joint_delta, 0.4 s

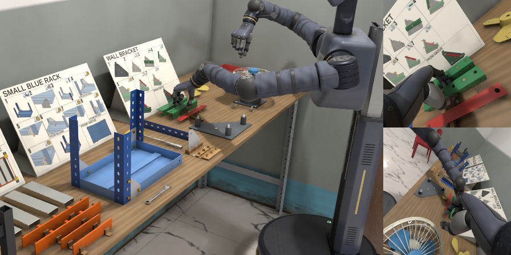R joints 97 76 -75 123 111 -70 -11, 411 -230 1053, 0 1 -100, 50 87 1, 7, tips 15 31 124, 15 63 125, 6 43 74, -10 40 66, -21 39 59. L joints 75 3 -87 65 46 -54 47, 653 -107 838, 7 -4 -100, -90 43 -8, 28, tips 15 -26 124, 24 -68 125, 6 -69 125, -10 -40 64, -21 -39 58. Torso joints 634. Base. Camera 464 2002 1638, 6 -92 -39, -99 -9 5

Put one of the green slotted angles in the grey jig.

R500500500501500500500500t500500500i500499500m500500500r500500500l500500500 L505501504505503494499484t502478493i498511498m500510497r500500496l500500496 B500500500
